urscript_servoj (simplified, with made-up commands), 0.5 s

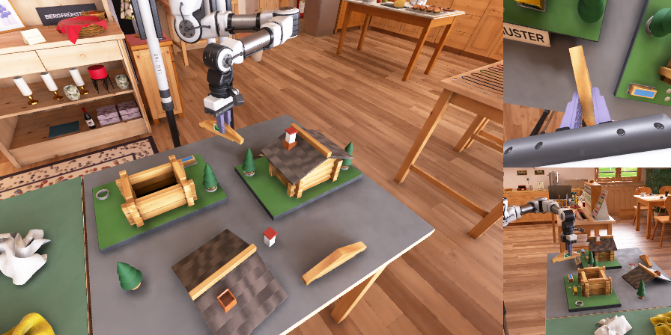R joints -63 94 92 125 87 86 -95, 636 2 923, 0 0 -100, 55 -84 0, 18. Torso joints 664. Base. Camera 1313 -155 1372, -69 26 -67, 35 94 0
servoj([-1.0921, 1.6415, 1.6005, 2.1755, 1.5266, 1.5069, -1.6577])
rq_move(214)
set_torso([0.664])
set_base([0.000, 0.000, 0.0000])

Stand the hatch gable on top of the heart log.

servoj([-0.7817, 1.6758, 1.5275, 2.0057, 1.4497, 1.5679, -1.0504])
rq_move(255)
